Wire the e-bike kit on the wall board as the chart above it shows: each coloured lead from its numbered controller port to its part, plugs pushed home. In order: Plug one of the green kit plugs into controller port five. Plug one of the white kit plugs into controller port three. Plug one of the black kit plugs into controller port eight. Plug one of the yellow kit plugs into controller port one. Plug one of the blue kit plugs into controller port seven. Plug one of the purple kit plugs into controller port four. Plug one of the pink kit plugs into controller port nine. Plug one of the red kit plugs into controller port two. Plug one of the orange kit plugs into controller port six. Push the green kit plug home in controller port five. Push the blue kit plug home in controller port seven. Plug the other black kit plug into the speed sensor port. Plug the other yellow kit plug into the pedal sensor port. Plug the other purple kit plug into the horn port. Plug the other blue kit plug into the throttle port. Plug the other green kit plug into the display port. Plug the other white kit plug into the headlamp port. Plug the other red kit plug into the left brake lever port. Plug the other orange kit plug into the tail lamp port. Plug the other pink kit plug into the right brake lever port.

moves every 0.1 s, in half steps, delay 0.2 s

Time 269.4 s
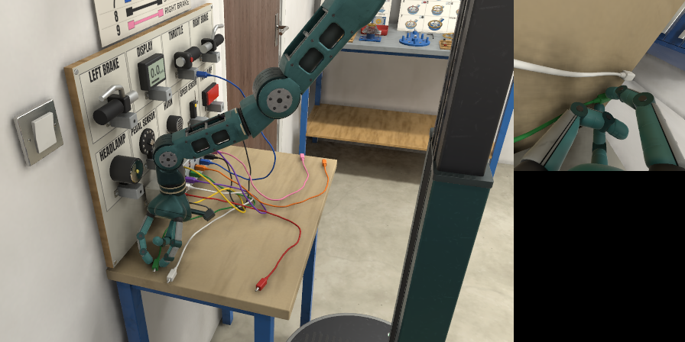C530 R446665449480576439476435428030t500530606i517510652m483510653e511579479

Ri490494497m512493496
Ri486492493m514492493
Ri486492492m514492492
Ri487492492m513492492
Rm513492492
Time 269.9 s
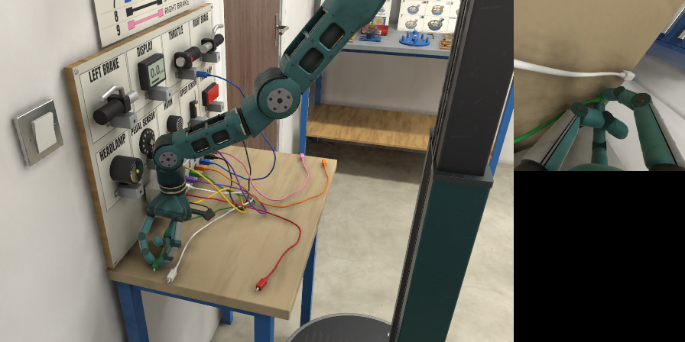C530 R446665449480576439476435428022t500529606i513508651m488507651e511579479

Ri487492492m513492492
Rt500500498
hold
hold
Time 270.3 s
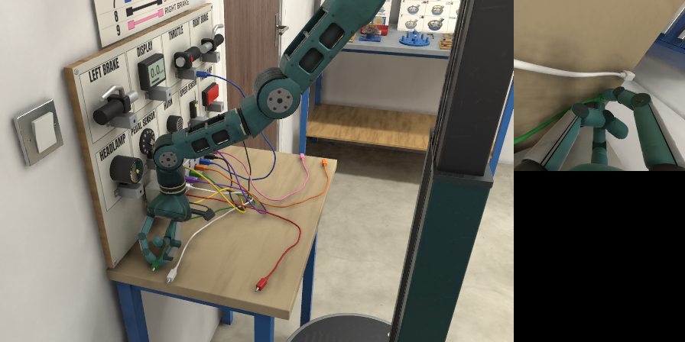C530 R446665449480576439476435428022t500529605i513508651m489507650e511579479

R501478502
R504454505
R510430505497506499500
R520414504492514496500
